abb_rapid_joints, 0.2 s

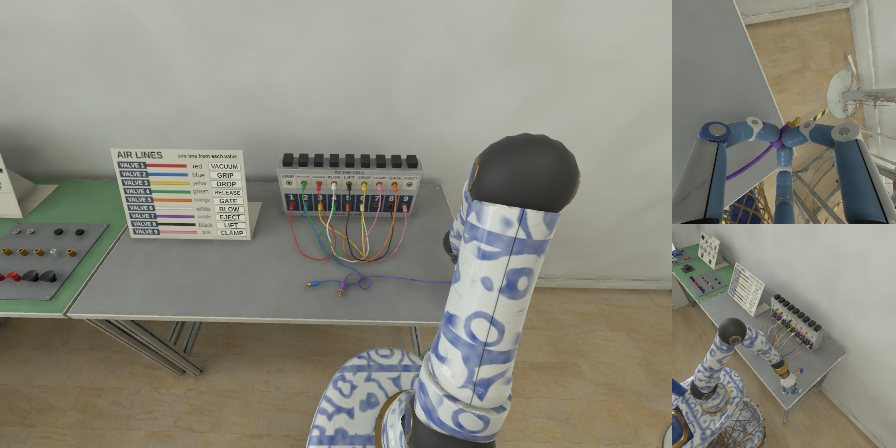R joints 11 29 -10 129 102 -23 14, 412 -254 914, 10 -53 -84, -78 -57 27, 8, tips 0 -14 133, 6 4 129, -12 8 133. Torso joints 572. Base. Head 0 48. Camera 18 150 1595, 67 0 -74, 0 -100 0
MoveAbsJ [11.0,28.7,-10.4,129.2,101.6,-23.4,14.2], vmax, fine, tool0;
g_MoveTo 7.8;
Set_thumb [0.0,-14.2,132.7];
Set_index [6.4,3.7,128.5];
Set_middle [-11.9,7.7,133.4];
Set_torso [571.9];
Set_base [0.0,0.0,0.0];
Set_head [0.0,47.9];

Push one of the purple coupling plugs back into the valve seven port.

MoveAbsJ [7.7,30.9,-11.0,129.8,92.6,-21.4,21.3], vmax, fine, tool0;
g_MoveTo 0.0;
Set_thumb [0.0,-8.5,128.7];
Set_index [7.0,3.7,130.2];
Set_middle [-4.4,1.2,126.8];
Set_base [0.1,0.0,0.0];
